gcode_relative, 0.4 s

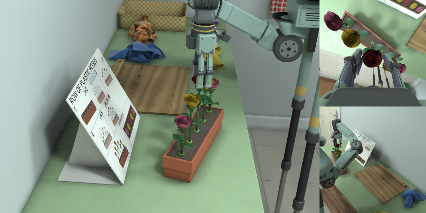R 554 394 256, 0 1 -100, 33 -95 -1, 58. Base. Camera 603 1711 806, 5 -89 -44, -100 -7 3

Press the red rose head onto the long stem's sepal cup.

G91 G1 X-2.1 Y-0.5 Z24.1 A0.0 B0.0 C0.0 S97.7
